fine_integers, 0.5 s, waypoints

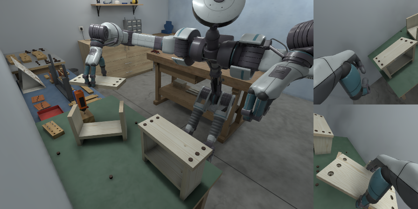R 612 -420 290, 0 -1 -100, 91 41 -1, 106, tips 21 -4 153, 30 122 154, 6 123 154. L 564 339 355, 0 0 -100, -97 26 0, 6, tips 24 -39 133, 26 -78 136, 9 -54 93. Base. Camera 1047 360 646, -65 -54 -53, -64 77 0
61169,-42047,29003,-17034,-26395,100,10590,2137,-404,15321,2976,12182,15443,573,12269,15443,56383,33930,35495,-19096,24896,-1,649,2400,-3900,13290,2612,-7792,13570,866,-5385,9275,0,0,0

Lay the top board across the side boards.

69980,-32358,27198,-11865,-29058,69,9129,2239,2899,15395,2911,9923,15646,589,11223,15449,56380,33958,35489,-19099,24904,-23,735,2396,-3924,13277,2556,-7829,13572,865,-5387,9288,7,12,1
